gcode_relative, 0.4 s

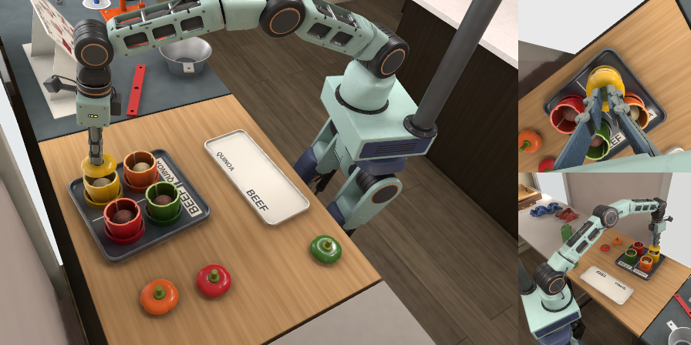R 727 109 154, 13 -2 -99, -6 -100 1, 11. Base. Camera 617 839 872, -25 -64 -73, -96 23 12

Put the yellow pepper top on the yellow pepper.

G91 G1 X1.0 Y0.6 Z-5.2 A0.0 B0.0 C0.0 S9.4
